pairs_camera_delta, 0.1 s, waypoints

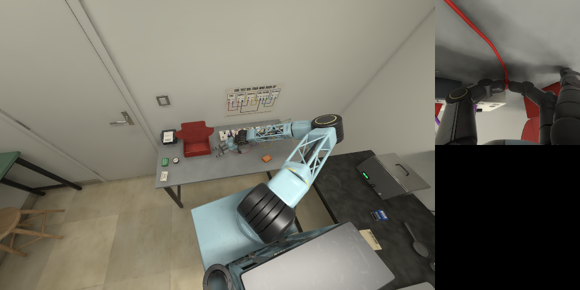R 70 15 1243, -39 24 89, -77 45 -46, 4, tips 0 -16 159, 30 110 169, 0 11 160, -30 99 175. Camera 1025, 0 -60 -80

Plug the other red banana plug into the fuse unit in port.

position x=+0 y=-21 z=-26 rotation rx=+0.2 ry=+0.2 rz=-0.2 grip=-4 thumb thumb_x=+0 thumb_y=+13 thumb_z=-8 index index_x=+0 index_y=-11 index_z=+6 middle middle_x=+0 middle_y=-19 middle_z=-12 ring ring_x=+0 ring_y=-5 ring_z=+2
